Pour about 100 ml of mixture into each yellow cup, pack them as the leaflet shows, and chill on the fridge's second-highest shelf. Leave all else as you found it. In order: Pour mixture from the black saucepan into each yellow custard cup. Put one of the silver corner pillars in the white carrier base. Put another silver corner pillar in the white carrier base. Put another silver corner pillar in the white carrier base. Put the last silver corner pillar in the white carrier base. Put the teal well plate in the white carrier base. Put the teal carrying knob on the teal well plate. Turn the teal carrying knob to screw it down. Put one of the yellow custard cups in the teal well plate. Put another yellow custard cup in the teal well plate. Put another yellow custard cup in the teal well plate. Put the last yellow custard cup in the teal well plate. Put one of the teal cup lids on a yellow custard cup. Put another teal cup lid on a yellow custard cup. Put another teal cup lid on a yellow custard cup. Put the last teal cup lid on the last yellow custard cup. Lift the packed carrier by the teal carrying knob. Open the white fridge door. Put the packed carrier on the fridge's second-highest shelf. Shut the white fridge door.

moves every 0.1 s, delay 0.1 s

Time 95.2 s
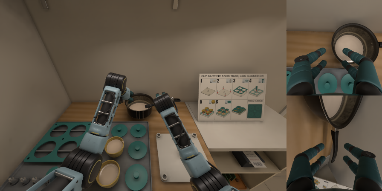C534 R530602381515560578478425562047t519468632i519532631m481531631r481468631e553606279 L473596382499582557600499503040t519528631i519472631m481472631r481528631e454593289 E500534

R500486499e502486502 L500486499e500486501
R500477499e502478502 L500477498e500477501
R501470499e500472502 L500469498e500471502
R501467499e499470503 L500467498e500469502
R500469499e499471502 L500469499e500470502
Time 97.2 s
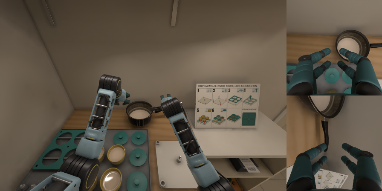C534 R539602375511555582480420557028t519478630i519521630m481521630r481478630e563614270 L467596376499582558600499503012t519516629i519488627m481488627r481512628e451599285 E500534

R552498461510497506500 L475500479i500488504
R553498460510497506500 L476500479r500506502
R553498460510497506500t500499500 L477500480
R553498460510497506500 L481500483
R553498460511498507500 L485500488
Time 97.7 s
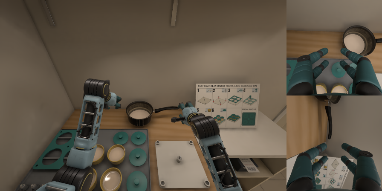C534 R560601359502544590486411544035t519474631i519526631m481526631r481474631e579621247 L457596368499582558600499503029t519523631i519477631m481477631r481523631e446605281 E500534

R553498459511498507500
R552498460511498507500 L496499496
R551498461510497506500
R549498463510497505500
R543498467509498505500
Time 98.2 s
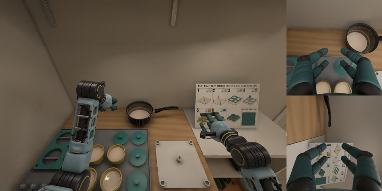C534 R582600343494530595494405530036t519474631i519526631m481526631r481474631e592616219 L454596365499582557600499503029t519523631i519477631m481477631r481523631e445605281 E500534

R535498473508499504500
R525498481506500503500
R517498487504500502500
R509499493 L499500500
hold
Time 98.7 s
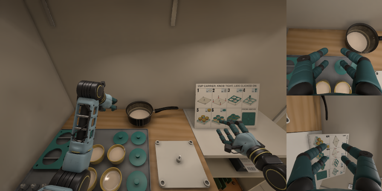C534 R595600334491521597498402521036t519474631i519526631m481526631r481474631e597608206 L454596366499582557600499503029t519523631i519477631m481477631r481523631e445605281 E500534

hold
hold
hold
hold
R498500499
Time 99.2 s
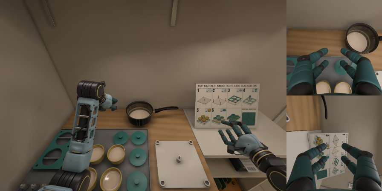C534 R595600333491520598498402520036t519474631i519526631m481526631r481474631e597608206 L454596366499582557600499503029t519523631i519477631m481477631r481523631e445605281 E500534

L498500499
hold
hold
hold
hold
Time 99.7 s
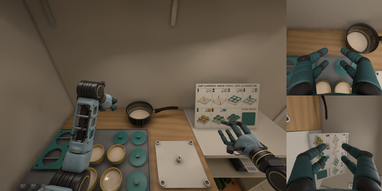C534 R595600333491520598498402520036t519474631i519526631m481526631r481474631e597609206 L453596366499582557600499503029t519523631i519477631m481477631r481523631e444605281 E500534

B500497497
B499486487
B498472473
L505498498 B497458460
B496449451
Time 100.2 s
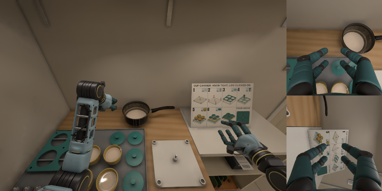C534 R596599333492520598498402520036t519474631i519526631m481526631r481474631e602608204 L454597366500582557600499503030t519523631i519477631m481477631r481523631e451605282 E500534

B495445447
B495447449
B496454456
B497465466
B498479479
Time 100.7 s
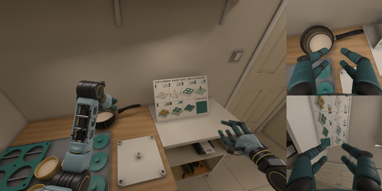C534 R594600333491520598499402520036t519474631i519526631m481526631r481474631e596609205 L453596366498582557600500503030t519523631i519477631m481477631r481523631e445605281 E500534

hold
hold
hold
hold
hold
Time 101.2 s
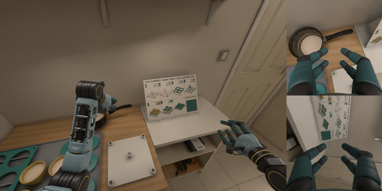C534 R595599333491520598498402520036t519474631i519526631m481526631r481474631e598609206 L453597366499582557600499503030t519523631i519477631m481477631r481523631e445605281 E500534

hold
hold
hold
E501501
E516508
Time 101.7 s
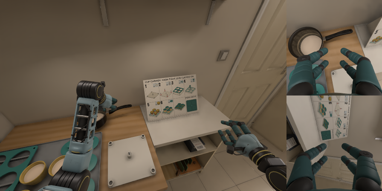C534 R595600333491520597498402520036t519474631i519526631m481526631r481474631e597609206 L453596366499582557600499503030t519523631i519477631m481477631r481523631e444605281 E500534

E544521
E577535
E600545
E604547
E586539
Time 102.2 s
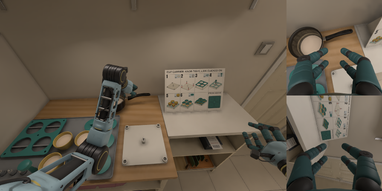C540 R618597309515520597503402520036t519474631i519526631m481526631r481474631e588606184 L488594374513582556598499479030t519523631i519477631m481477631r481523631e459603294 E514541

E554525
hold
hold
hold
hold
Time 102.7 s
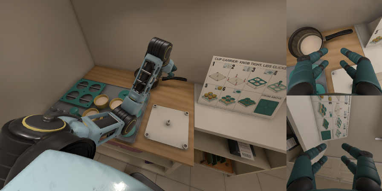C548 R636595273543520588509402518036t519474631i519526631m481526631r481474631e571603162 L532591374529582550587499451030t519523631i519477631m481477631r481523631e480600306 E531549

hold
hold
hold
L499499500501502501500
L500497503504506504500
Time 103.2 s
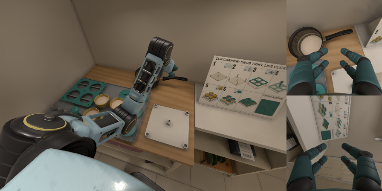C548 R636595272543520588509402518036t519474631i519526631m481526631r481474631e571603162 L532591374529582550587499451030t519523631i519477631m481477631r481523631e480600306 E532549

L500495506507512509500e488495513
L500495510510518514500e481491521
L497496513512524519500e473487527
L493499517513529524500e466483531
L485504522513533529500e459477533
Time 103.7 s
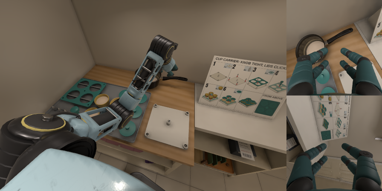C548 R636595272543520588509402518036t519474631i519526631m481526631r481474631e571603162 L532590377526580554572521434030t519523631i519477631m481477631r481523631e472596314 E532549

L473511527512535535500e451471534
L457518533508536539500e444465532
L437524537503535542500e437460528
L414528541497532543500e431454522
L389529541491528541500e427452513
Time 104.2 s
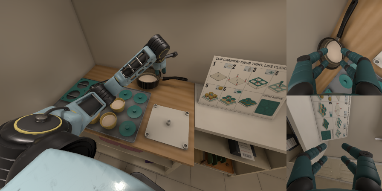C548 R636595272543520588509402518036t519474631i519526631m481526631r481474631e571603162 L520595388511582556517554417030t519523631i519477631m481477631r481523631e454585325 E532549

L366528537485523538500e424450502
L346524528480518532500e423450490
L332519513477512525500e425452479
L323515496475507517500e428456468
L324512476475502509500e433463458
